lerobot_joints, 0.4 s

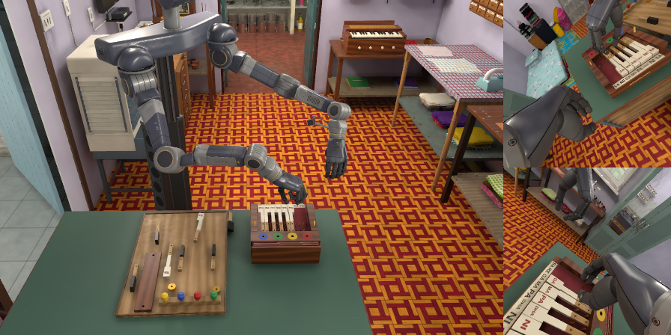R joints 12 50 -49 59 47 -56 -19, 639 -19 978, 7 5 -100, 72 69 8, 21, tips 15 29 124, 24 64 126, 6 65 125, -10 41 66, -21 39 60. L joints 27 67 -62 41 78 -69 -44, 647 198 991, -13 5 -99, -64 76 12, 20, tips 15 -29 124, 21 -64 125, 4 -64 126, -12 -65 122, -28 -67 109. Torso joints 709. Base. Camera 1282 -954 1890, -55 62 -56, 75 67 0
{"right_j1.pos": 12.1, "right_j2.pos": 50.4, "right_j3.pos": -49.1, "right_j4.pos": 59.4, "right_j5.pos": 47.2, "right_j6.pos": -55.6, "right_j7.pos": -18.5, "right_grip.pos": 21, "right_thumb_x.pos": 15.2, "right_thumb_y.pos": 28.7, "right_thumb_z.pos": 124.0, "right_index_x.pos": 23.9, "right_index_y.pos": 64.0, "right_index_z.pos": 125.5, "right_middle_x.pos": 6.1, "right_middle_y.pos": 64.7, "right_middle_z.pos": 125.1, "right_ring_x.pos": -9.8, "right_ring_y.pos": 40.6, "right_ring_z.pos": 65.7, "right_little_x.pos": -21.0, "right_little_y.pos": 38.9, "right_little_z.pos": 59.6, "left_j1.pos": 26.6, "left_j2.pos": 67.0, "left_j3.pos": -62.5, "left_j4.pos": 41.2, "left_j5.pos": 78.2, "left_j6.pos": -69.2, "left_j7.pos": -44.0, "left_grip.pos": 21, "left_thumb_x.pos": 14.8, "left_thumb_y.pos": -29.1, "left_thumb_z.pos": 124.4, "left_index_x.pos": 20.9, "left_index_y.pos": -64.1, "left_index_z.pos": 125.0, "left_middle_x.pos": 4.1, "left_middle_y.pos": -64.3, "left_middle_z.pos": 125.5, "left_ring_x.pos": -12.4, "left_ring_y.pos": -64.9, "left_ring_z.pos": 121.7, "left_little_x.pos": -27.6, "left_little_y.pos": -67.3, "left_little_z.pos": 109.4, "t1.pos": 709.0, "forward.pos": 0.0, "left.pos": 0.0, "turn_left.pos": 0.0}

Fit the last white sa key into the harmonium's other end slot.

{"right_j1.pos": 21.7, "right_j2.pos": 42.2, "right_j3.pos": -50.8, "right_j4.pos": 73.9, "right_j5.pos": 42.5, "right_j6.pos": -61.0, "right_j7.pos": -16.7, "right_grip.pos": 22, "right_thumb_x.pos": 15.3, "right_thumb_y.pos": 28.4, "right_thumb_z.pos": 123.8, "right_index_x.pos": 23.9, "right_index_y.pos": 64.5, "right_index_z.pos": 125.1, "right_middle_x.pos": 6.2, "right_middle_y.pos": 65.0, "right_middle_z.pos": 125.0, "right_ring_x.pos": -9.8, "right_ring_y.pos": 40.5, "right_ring_z.pos": 65.8, "right_little_x.pos": -20.6, "right_little_y.pos": 39.0, "right_little_z.pos": 59.7, "left_j1.pos": 26.7, "left_j2.pos": 67.0, "left_j3.pos": -62.5, "left_j4.pos": 41.2, "left_j5.pos": 78.2, "left_j6.pos": -69.2, "left_j7.pos": -43.9, "left_grip.pos": 21, "left_thumb_x.pos": 14.6, "left_thumb_y.pos": -29.7, "left_thumb_z.pos": 124.8, "left_index_x.pos": 20.9, "left_index_y.pos": -64.3, "left_index_z.pos": 125.1, "left_middle_x.pos": 4.2, "left_middle_y.pos": -65.0, "left_middle_z.pos": 124.9, "left_ring_x.pos": -12.4, "left_ring_y.pos": -64.9, "left_ring_z.pos": 121.7, "left_little_x.pos": -27.6, "left_little_y.pos": -67.4, "left_little_z.pos": 109.4, "t1.pos": 709.0, "forward.pos": 0.0, "left.pos": 0.2, "turn_left.pos": 0.0}
